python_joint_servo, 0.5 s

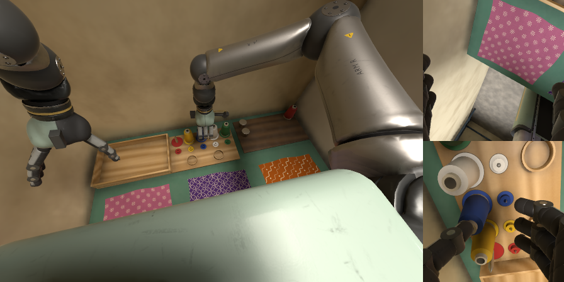R joints 101 19 -112 103 -68 4 1, 493 -63 939, 3 2 -100, -99 13 -2, 45, tips 0 -32 145, 23 31 146, 0 31 147, -23 31 146. L joints 153 33 -138 134 -77 47 -88, 314 289 1148, -31 29 -91, 25 -89 -37, 126, tips 0 76 145, 23 -74 147, 0 -74 147, -23 -74 147. Torso joints 777. Base. Head -12 60. Camera 118 -13 1489, 49 -10 -87, -21 -98 0
right.servo_j([1.756, 0.338, -1.960, 1.801, -1.193, 0.072, 0.012])
right.gripper.move(0.045)
right.move_thumb(0.000, -0.032, 0.145)
right.move_index(0.023, 0.031, 0.146)
right.move_middle(0.000, 0.031, 0.147)
right.move_ring(-0.023, 0.031, 0.146)
left.servo_j([2.664, 0.575, -2.403, 2.347, -1.337, 0.825, -1.533])
left.gripper.move(0.126)
left.move_thumb(0.000, 0.076, 0.145)
left.move_index(0.023, -0.074, 0.147)
left.move_middle(0.000, -0.074, 0.147)
left.move_ring(-0.023, -0.074, 0.147)
torso.move(0.777)
base.move(0.000, 0.000, 0.000)
head.move(-0.209, 1.046)

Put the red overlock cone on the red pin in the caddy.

right.servo_j([1.763, 0.561, -1.979, 1.870, -1.210, 0.029, 0.225])
right.gripper.move(0.053)
right.move_thumb(0.000, -0.036, 0.145)
right.move_index(0.023, 0.035, 0.146)
right.move_middle(0.000, 0.035, 0.147)
right.move_ring(-0.023, 0.034, 0.146)
